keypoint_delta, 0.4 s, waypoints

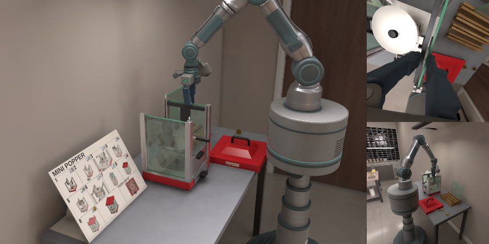R 34 620 1708, 1 100 2, 42 -2 91, 17. Base. Camera 959, 0 39 92, 100 0 0

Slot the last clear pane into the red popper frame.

R498452522490499489509499505 B500500500
